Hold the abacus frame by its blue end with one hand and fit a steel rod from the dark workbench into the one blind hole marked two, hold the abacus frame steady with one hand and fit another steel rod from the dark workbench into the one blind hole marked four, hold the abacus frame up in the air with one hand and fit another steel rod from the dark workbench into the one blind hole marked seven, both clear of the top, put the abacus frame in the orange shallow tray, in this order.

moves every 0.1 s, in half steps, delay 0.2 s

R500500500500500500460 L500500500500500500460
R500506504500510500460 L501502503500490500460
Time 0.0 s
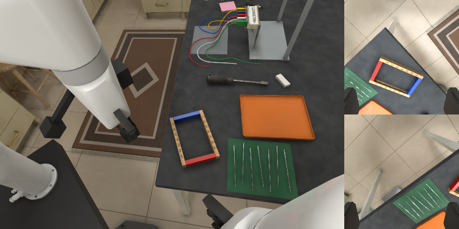C557 R516589248500600500436500577089e501550146 L462590306500600500436500577089e356535304

R504516510499524502460 L504508506500476500460
R508534523498552506460 L509516515500448500460
R512552535497580507460 L513524520500420500500
R513568544496600509478e464466541 L517530526500400500500
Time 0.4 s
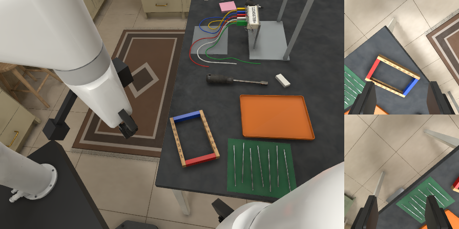C557 R516591249499600500445500583042e500549147 L463591307500600500428500569047e356535304

R515574549498608510500e464470546 L518532529500390500500
R520576547504610517500 L520532530500386500500
R515576547509606525500 L518532529500386500500
R514578545517598533500 L520532532501384498500
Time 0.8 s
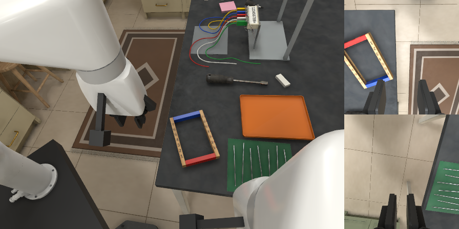C557 R519604258492600500510501599011e493542155 L466597312500600500400500506036e359535303

R513578544526590536500 L520534530500386500500
R511580541537586536500e516514470 L518532529501384498500
R513580542544586535500e524518458 L520534530500384500500
R515576543549584528500e526522461 L518534531500386500500
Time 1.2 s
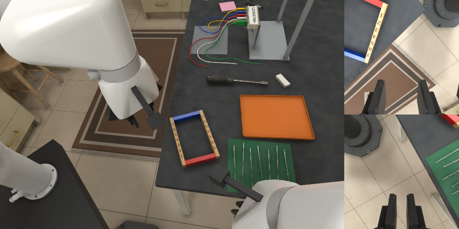C557 R521619267477595522569500572011e489540160 L470603318500600500426500433036e364535303

R514576545552584521500e541524473 L520534532500384500500
R515572538551580512500e568536491 L518532531501384498500
R515566532548574504500 L521532528501386498500
R511552520535558499500 L520534532500384500500
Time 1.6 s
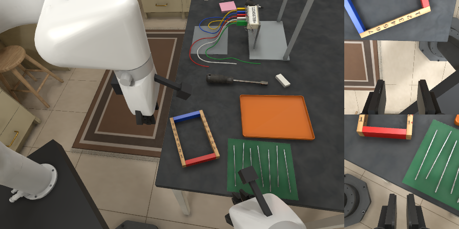C557 R525634276484577562597501524011e495543155 L474610324500600500497500400036e369535304

R502534512520536497500 L520532530500386500500
R499516508510518496500 L518532529500384500500
L520532530501384498500
L518534529500386500500
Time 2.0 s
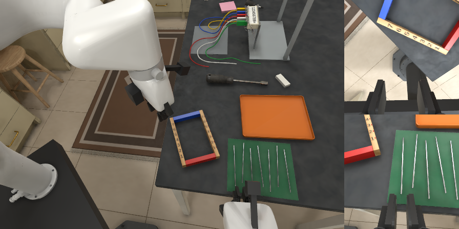C557 R527643280508562578599501490011e512553158 L478616330500600500570500428036e375536305

L518532529500386500500
L520532530500386500500
L518532531502384501500
L520532530503386499500
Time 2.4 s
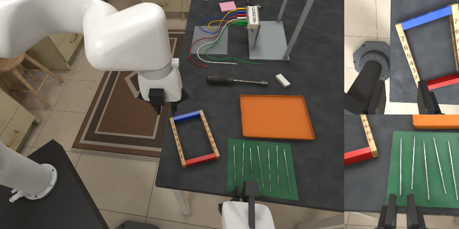C557 R527643280509562578599500488011e515555159 L481622335500600499599500490036e381538306

L518536529500384500500
L520534530501384498500
L520530532500384500500e536516497
L519532527500388500500
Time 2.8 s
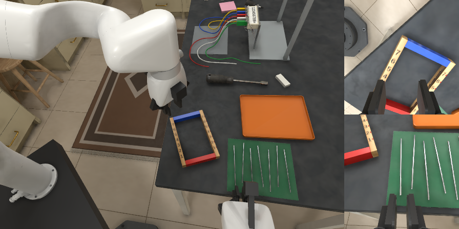C557 R527643280510562578599499488011e515555160 L485629341500600500577500564036e387540308

L518530529500392500500
L514526523501410498500
L510518517501436498500
L506510507500464500500
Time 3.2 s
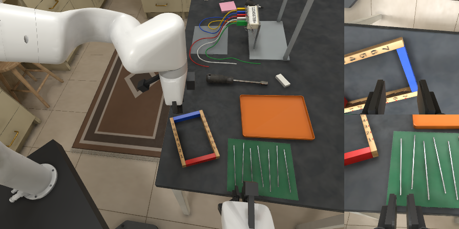C557 R527643280510562578599499488011e515555160 L489635347500600500508500600036e395543307

hold
hold
hold
R502510512 L499520497
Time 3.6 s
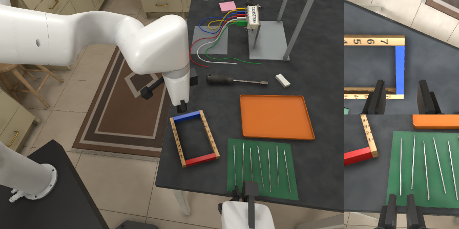C557 R527643280510562578599499488011e515555160 L490638349500600500477500597036e397545307

R503522525 L499544497
R502536542 L497572497
R504544549500502500500 L497578497
R501544546 L501564498
R502538533 L498548499
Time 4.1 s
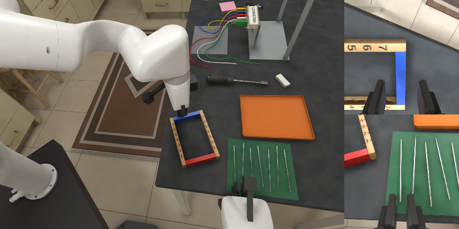C557 R527646284509562578599500488011e520558165 L490643349499600500477500597036e400546307

R500526517 L500522500
R501514507 L500510500
hold
hold
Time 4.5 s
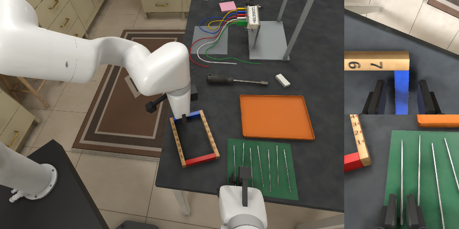C557 R528655292510562578599500488011e526565175 L490655349500600500477500597036e403549308

hold
R502504501500500500489 L500500500500500500464
hold
hold
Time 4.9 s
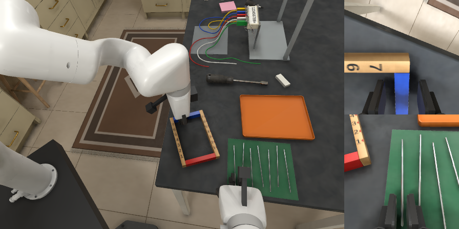C557 R528655292510562578599500488011e527565175 L490656349500600500477500597036e403549308

hold
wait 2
L500498500
R505502498 L500488500
R505500498500502500500 L500474500
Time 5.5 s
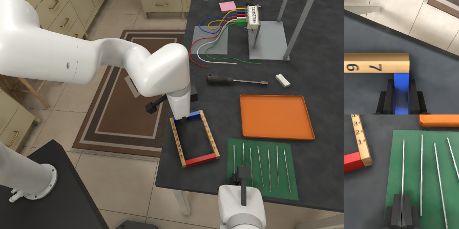C557 R527655292509561578599500488002e527566175 L490656349500600500477500597014e403549308

R505496498 L506454500501506498500
R500494500 L513442501500514500500
R500490500 L530448499500536500500
R497490501 L548464498499556502500
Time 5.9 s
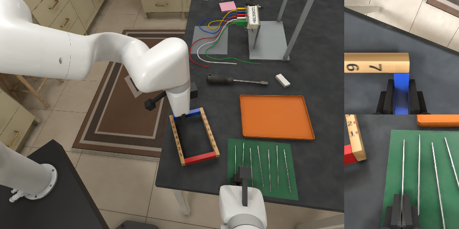C557 R528655292510561578599500488002e527565175 L490651348500600500479500598014e402547307

R501488498500498500500 L561484494499572502500
R498486499500492500500 L569488494498582499500
R499476493500476500500 L572490497499586497500
R494466489500456500500 L572492499498584499500
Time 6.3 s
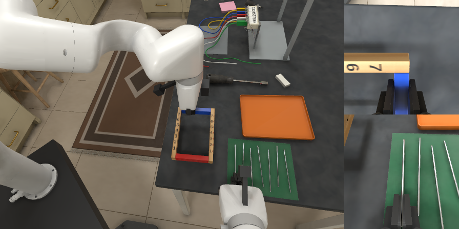C557 R528653292510562578599500488002e525564175 L500643348499600500520500598014e405550309

R494456478499434502500 L564494496500576500500
R491450475501420503500 L555494496501566498500
R492450473501422503500 L535496499501544498500
R487458480501432503500 L520498499498524499500
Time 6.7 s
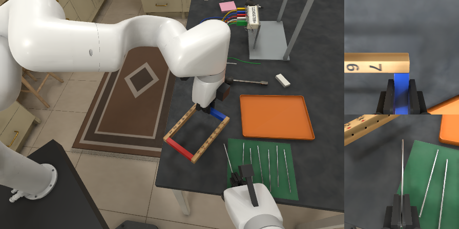C557 R526646290484562577598499521002e522561163 L514642347499600500570500571014e414559313

R483472495499454502500 L508498501
R486486507499474502500
R486494514 L499500497500500500500
R494498509
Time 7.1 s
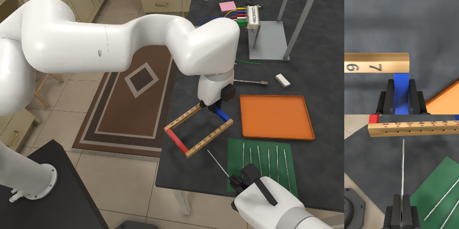C557 R524639287455562565582500557002e522565154 L518641347500600500581500559014e417563315

hold
L500500500
L500500500499500502500
hold
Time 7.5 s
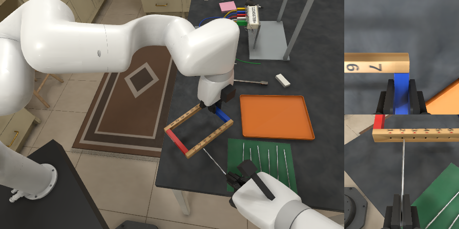C557 R522638288453561564581500559002e524566156 L518641347500600500581500559014e417562315

hold
hold
R499502502500498500500
R499504504501496498500
R500504504
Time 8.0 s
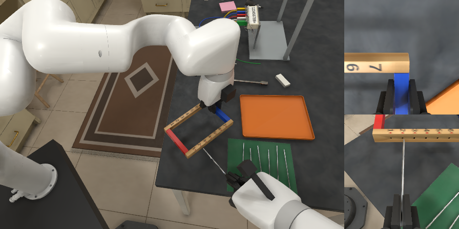C557 R522638288453561564581500559002e524566156 L518641347500600500581500559014e417563315

R499502504498496499500
R494502509498498499500
R490500515
R481500527
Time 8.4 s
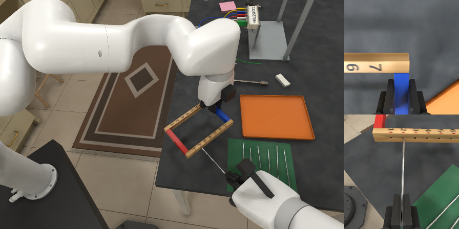C557 R522639289452562562579500561002e524566157 L518641347500600500581500559014e417563315

R472500538
R463500548
R465500550
R469500546
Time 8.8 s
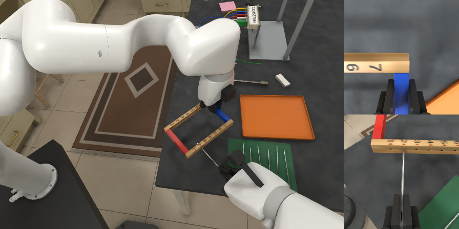C557 R517639295452562562579500562002e525566161 L518641347500600500581500559014e417563315

R472500536
R485500520
hold
R500500500
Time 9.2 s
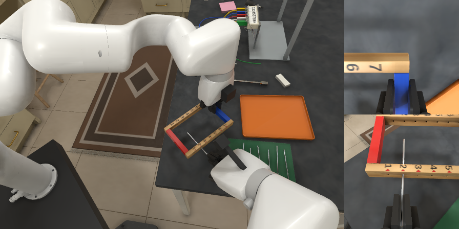C557 R512639303452562562579500562002e527566170 L518641347500600500581500559014e417563315

hold
hold
R500500500500500500510
R500500500500500500504
R504506495505500504500
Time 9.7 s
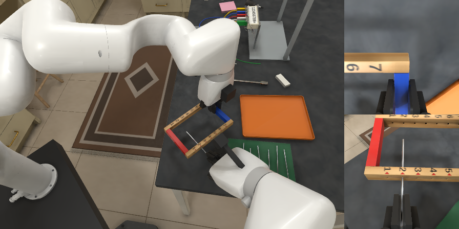C557 R511639304452562562579500561002e527566171 L518641347500600500581500559014e417563315

R509518489515502510500
R515530480521504517500
R515530478525504519500
R510520485520502515500
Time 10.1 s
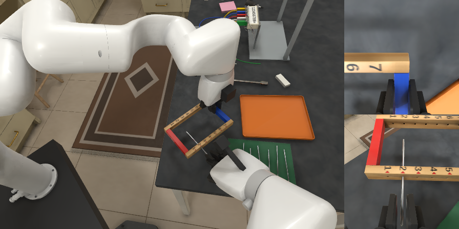C557 R512640303451558565579499561010e529569168 L518641347500600500581500559014e417563315

R508512490
hold
hold
L500500500
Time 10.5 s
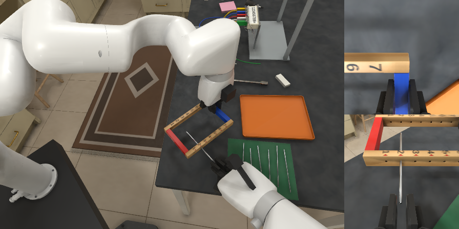C557 R515645300447544572580499559010e535584160 L518641347500600500581500559014e417563315

R500500500500500500490
R500500500
hold
hold
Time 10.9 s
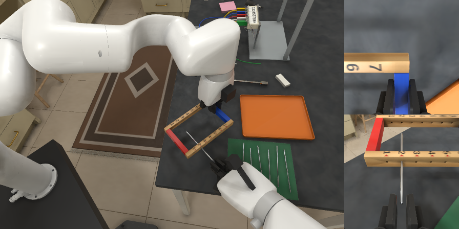C557 R514645300447545572580499559010e535584160 L518641347500600500581500559014e417563315

hold
R495500507
R490500513
R481500525
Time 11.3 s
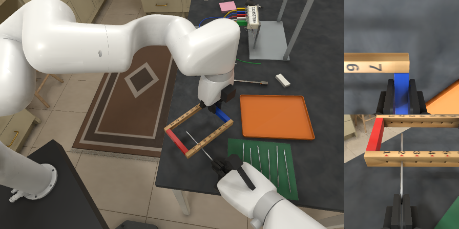C557 R514645300447544572580499559002e535584160 L518641347500600500581500559014e417563315

R480502529
R478500528
R485500520500502500500
hold
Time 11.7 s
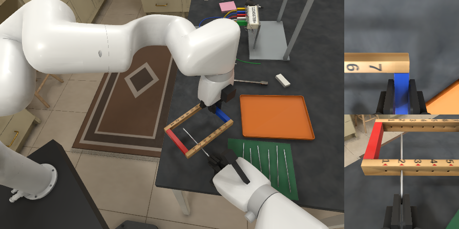C557 R512645303447544572580499560002e536584165 L518641347500600500581500559014e417563315

hold
hold
hold
R499500502
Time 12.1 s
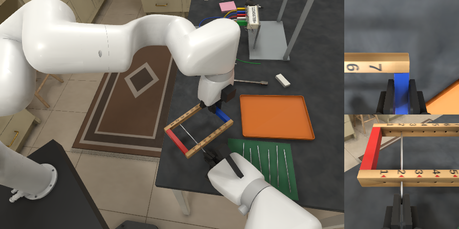C557 R509645306447545572581500559002e536584167 L518641347500600500581500559014e417563315

R499500504
R495500507
R494500509
R491500511
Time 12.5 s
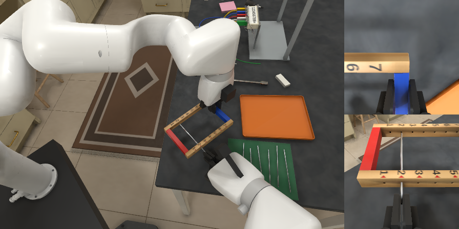C557 R509645307447544572581499559002e536584167 L518641347500600500581500559014e417563315

R491500511
R490500513
R490500513
R488500514
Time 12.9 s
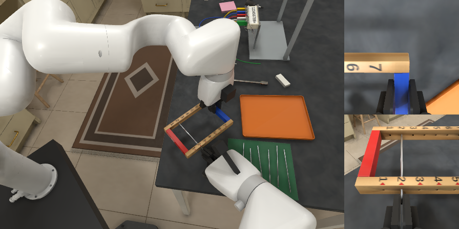C557 R508645309447544573581499559002e536584170 L517641347500600500581500559014e417563315

R488500513
R492500510
hold
R499498502
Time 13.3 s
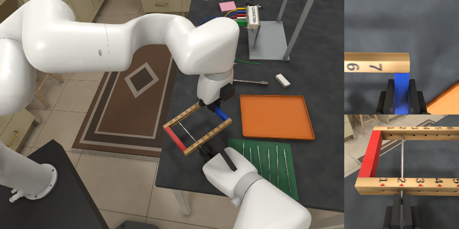C557 R506645311447544573581500559002e536584172 L517641349499600501581500558014e417563315

R501498496
R506498490
R507498488
R507500492
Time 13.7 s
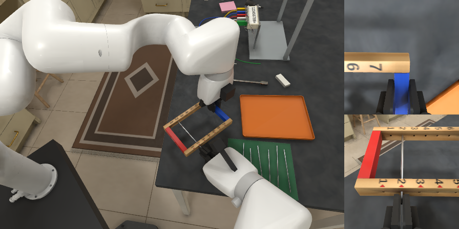C557 R507645310447545572581500559002e536584172 L517641348500600501581500559014e417563315

R503500497
hold
L499500502500502500500
hold
hold
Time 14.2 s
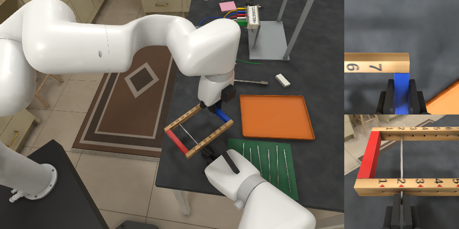C557 R508645309447545572581499559002e536584170 L518641347500600500581500559014e417563315

R500500500500500500510
R500500500500500500505
hold
L501498498
R502500494
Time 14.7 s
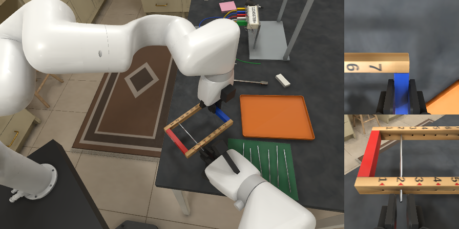C557 R508645309447545572581499559011e536584170 L518641347500600500581500559014e417563315

R510500487
R525502476498512499500
R543504468494530498500
R556506462489550496500
R569510463483568493500
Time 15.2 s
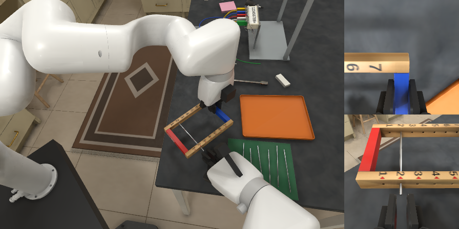C557 R510645307449545574582500557011e536584167 L518641347500600500581500559014e417563315

R573512463481580494500
R574516461480582496500e457420558
R565520466484572498500e466442568
R546528477487552499500e482472566
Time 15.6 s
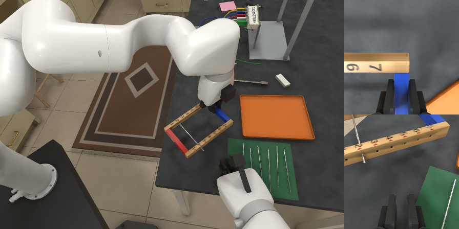C557 R523647299484554583598501518011e529570166 L518641347500600500581500559014e417563315

R528532490492532499500e498496553
R513532499
R503524503
R502516501
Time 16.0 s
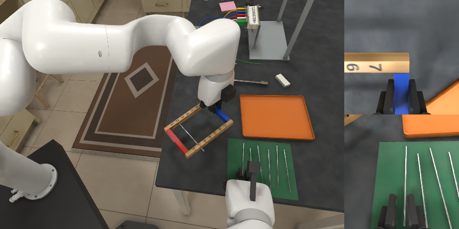C557 R533652294515561578598501481011e526564176 L518641347500600500581500559014e417563315

R500506500
R500504500
hold
hold
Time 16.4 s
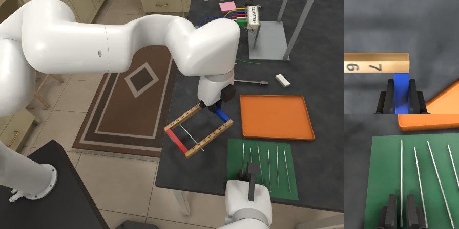C557 R533655294516561577598500479011e527567179 L518641347500600500581500559014e417563315

R500502500500500500494
R500502500500500500494
R500502500500500500491
hold
hold
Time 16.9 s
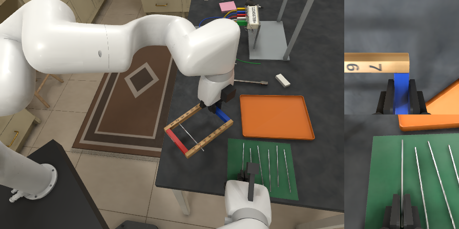C557 R533655294516561577598500479002e527567179 L518641347500600500581500559014e417563315

hold
R503500499
R503494499
R503482499500490500500
R498468499500474500500
R500460496500456500500
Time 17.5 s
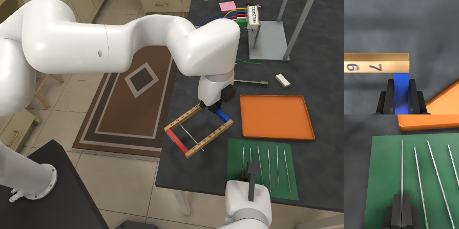C557 R534655294517561577598500479002e527566179 L518641347500600500581500559014e417563315

R499456493500440500500
R502454490500426500500
R501454487499420502500
R500458489501426503500
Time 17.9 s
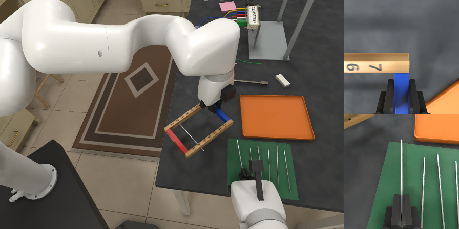C557 R533648294497562579600499504002e523562167 L518641347500600500581500559014e417563315

R495464496501438503500e515522495
R487478506499458502500
R486486514500476500500
R488496514
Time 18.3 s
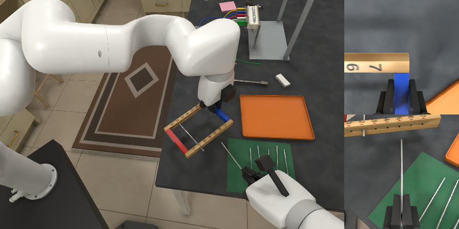C557 R533641292464561570589499547002e525565160 L518641347500600500581500559014e417563315

R494498509
hold
R499498502500500500500
hold
